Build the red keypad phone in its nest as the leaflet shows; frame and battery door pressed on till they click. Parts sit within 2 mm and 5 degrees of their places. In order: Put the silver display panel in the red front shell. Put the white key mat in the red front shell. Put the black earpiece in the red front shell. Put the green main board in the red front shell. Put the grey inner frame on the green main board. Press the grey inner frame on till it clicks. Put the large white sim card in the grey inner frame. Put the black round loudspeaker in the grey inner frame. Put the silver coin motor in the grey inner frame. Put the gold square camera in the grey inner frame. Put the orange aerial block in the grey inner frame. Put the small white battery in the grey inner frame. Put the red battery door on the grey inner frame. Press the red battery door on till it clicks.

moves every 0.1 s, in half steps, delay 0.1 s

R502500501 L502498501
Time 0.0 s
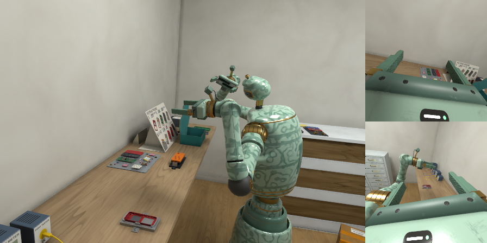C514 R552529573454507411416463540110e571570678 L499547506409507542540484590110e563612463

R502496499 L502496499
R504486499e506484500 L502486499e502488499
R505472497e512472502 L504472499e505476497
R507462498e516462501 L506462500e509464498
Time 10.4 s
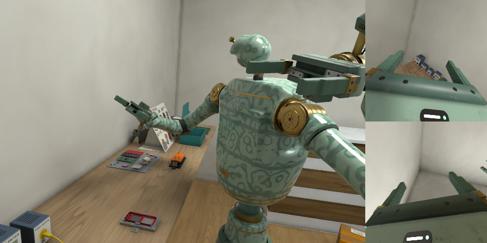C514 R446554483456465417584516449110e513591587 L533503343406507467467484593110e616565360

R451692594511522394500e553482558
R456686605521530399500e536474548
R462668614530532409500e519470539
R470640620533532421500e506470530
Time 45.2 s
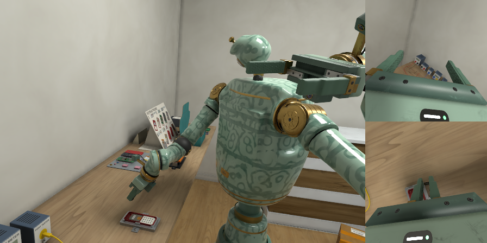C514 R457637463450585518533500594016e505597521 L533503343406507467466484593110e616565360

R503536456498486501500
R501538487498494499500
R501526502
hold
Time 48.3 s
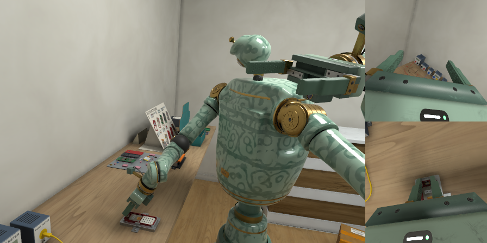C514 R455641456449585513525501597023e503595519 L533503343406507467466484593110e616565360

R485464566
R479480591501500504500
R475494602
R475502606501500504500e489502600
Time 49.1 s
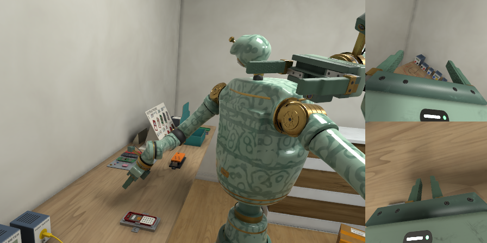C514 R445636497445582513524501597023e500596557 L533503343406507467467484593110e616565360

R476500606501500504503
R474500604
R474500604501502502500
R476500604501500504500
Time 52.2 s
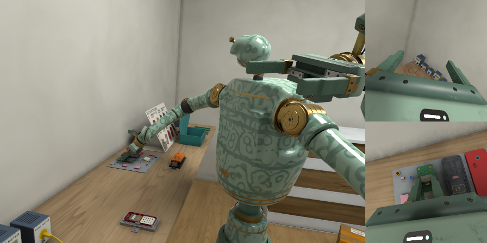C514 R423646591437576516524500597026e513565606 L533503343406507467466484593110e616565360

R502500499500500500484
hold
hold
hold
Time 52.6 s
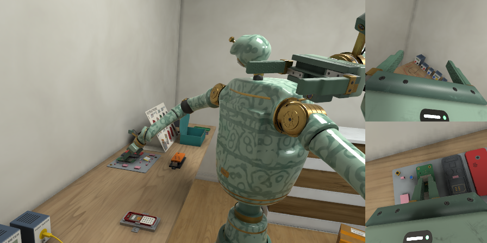C514 R423646591437576516524500597013e513565606 L533503343406507467466484593110e616565360

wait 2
R501476502
R501454498
R509450473
R518460443
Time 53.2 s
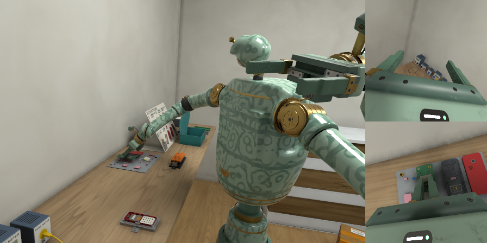C514 R423640590437576516524500597013e514561608 L533503343406507467466484593110e616565360

R524476419
R529492405
R531498399
R533500398
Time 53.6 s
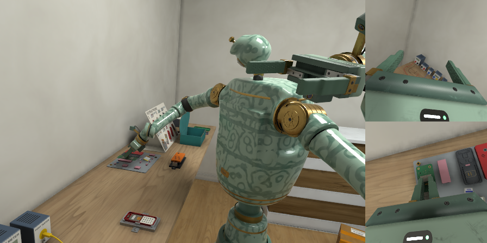C514 R430636569437576516524500597013e512565606 L533503343406507467466484593110e616565360

R533500398
R531500401
R531500401
R533500398
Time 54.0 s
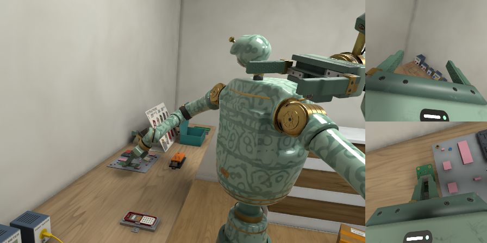C514 R437636547437576516524500597013e509577597 L533503343406507467466484593110e616565360

R533500398
R531498401
R531498401
R531500401
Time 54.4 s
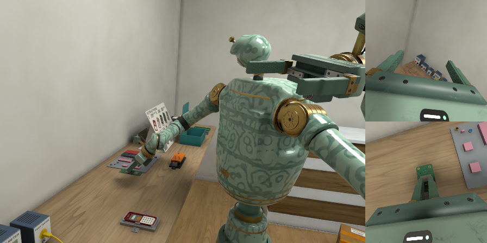C514 R444636524437576516524500597013e507590582 L533503343406507467466484593110e616565360

R531500399
R531498399
R533500400
R533500400
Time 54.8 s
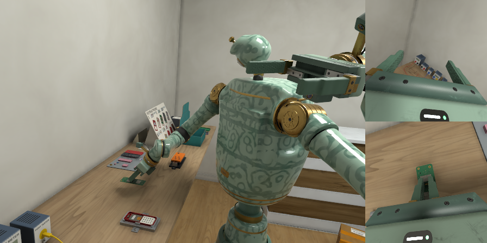C514 R451636502437576516524500597013e507600562 L533503343406507467466484593110e616565360

R531500401
R531498401
R533498400
R533500400
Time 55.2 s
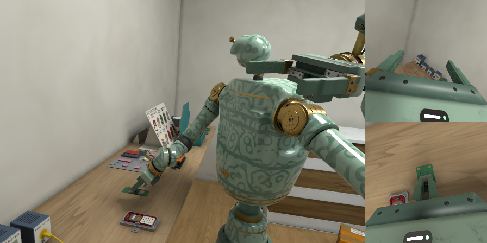C514 R458636479437576516525500597013e509604540 L533503343406507467466484593110e616565360

R533498398e508492407
R531500401
R529512414
R525526431
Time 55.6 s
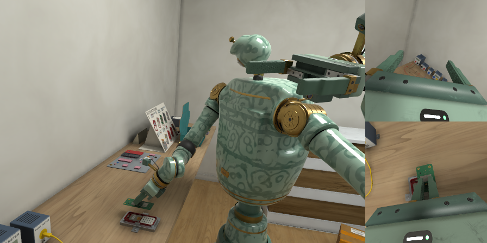C514 R464637458437576516525500597013e512602520 L533503343406507467466484593110e616565360

R512536461
R503538489
R501524502
hold
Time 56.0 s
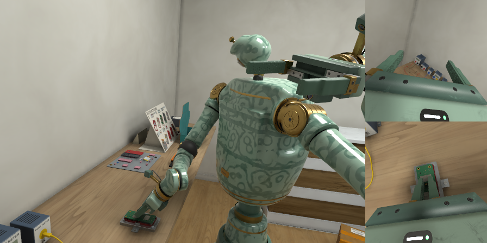C514 R466644453437576516524500597013e512600515 L533503343406507467466484593110e616565360

hold
R500500500
hold
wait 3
R501504502
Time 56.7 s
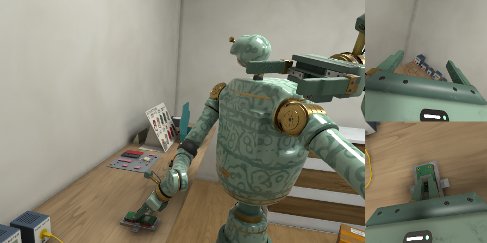C514 R466644453437576516524500597013e512600516 L533503343406507467466484593110e616565360

R502506501
R502506499
R502506499
R500504500
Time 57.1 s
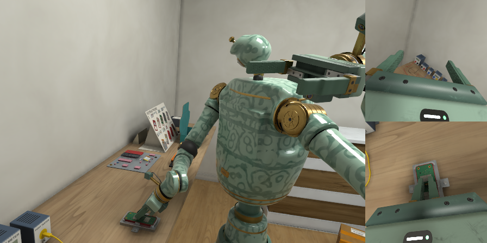C514 R466645453437576516524500597013e512600516 L533503343406507467466484593110e616565360

hold
hold
hold
R500502500499500498507
hold
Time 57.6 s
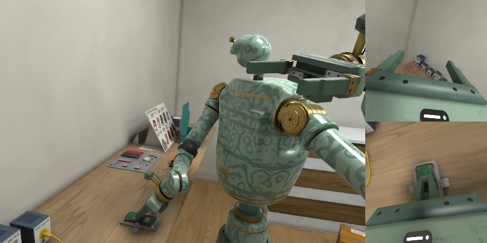C514 R466646453437576516524500597015e512600515 L533503343406507467466484593110e616565360

hold
hold
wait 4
R501476502
R498454507500500500504
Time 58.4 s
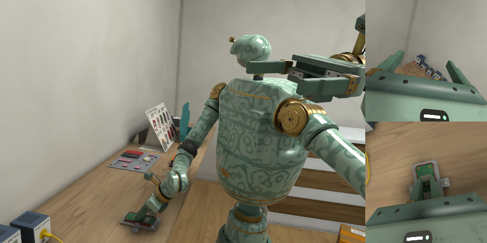C514 R466645453438577516524500597020e512600516 L533503343406507467466484593110e616565360

R492454531
R485462562501502502503
R478480589
R473494602500500500503e484514593
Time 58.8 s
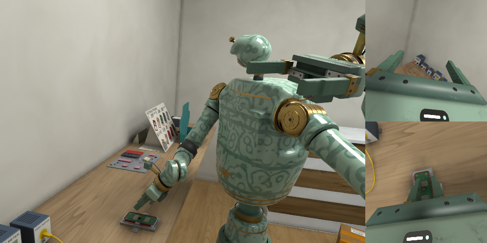C514 R464636462437576515525501597027e512604526 L533503343406507467466484593110e616565360

R472500605e483506600
R475502606502500499504e488500601
R475500606
R474502604500502500503
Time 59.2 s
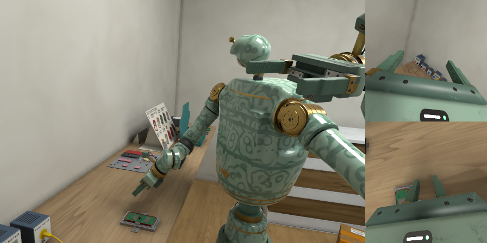C514 R458636485438577515524500597034e509604549 L533503343406507467467484593110e616565360

R472500605
R474502604502500499503
R474500604
R476500604500500500503
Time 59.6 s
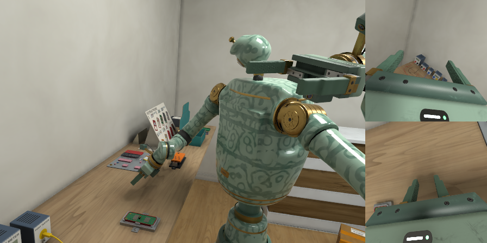C514 R453636508438577515524500597040e508597571 L533503343406507467467484593110e616565360

R476500604
R474500604500502500503
R474500604
R474500604500500500503
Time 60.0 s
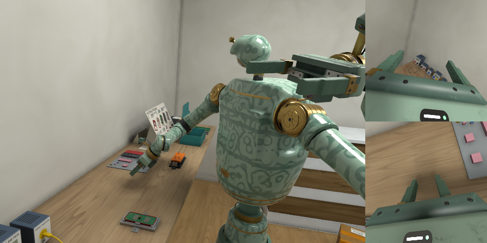C514 R447636531438577515525501597046e510585591 L533503343406507467467484593110e616565360

R474500604
R474500604502500499504
R475500602
R475500602500502500503
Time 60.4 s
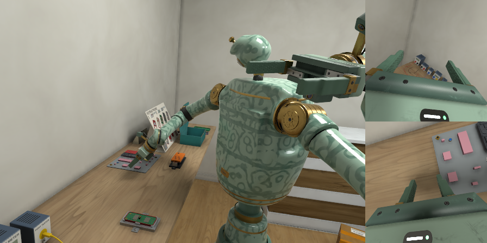C514 R441636554438576516524500597053e513570604 L533503343406507467466484593110e616565360

R474500604
R476500604500500500503
R476500604
R476500604500500500503
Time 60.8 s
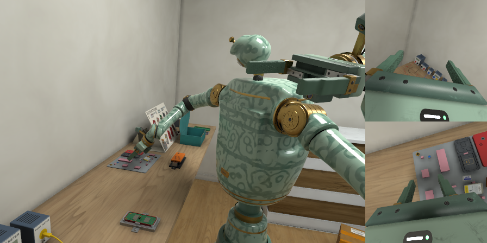C514 R436636577438576516525500597059e516556611 L533503343406507467466484593110e616565360

R473500602
R475500602500500500503
R476504597
R480508586
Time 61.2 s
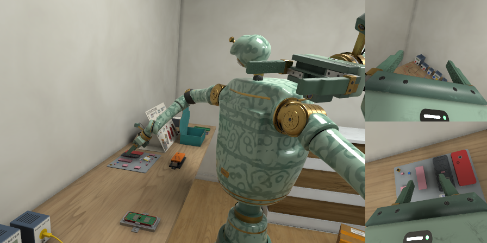C514 R430636600438576516525500597065e517550613 L533503343406507467466484593110e616565360

R489522551
R496532516
R499524498
hold
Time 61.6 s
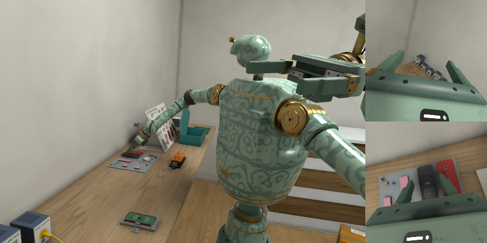C514 R428642609438577516524500597065e517554612 L533503343406507467466484593110e616565360

hold
R500500500
R500500500
hold
hold
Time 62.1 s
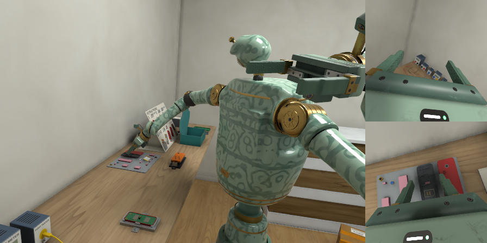C514 R428642609438576516525500597065e517554612 L533503343406507467466484593110e616565360

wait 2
R498510501
R498518501
R498520501
R500518500
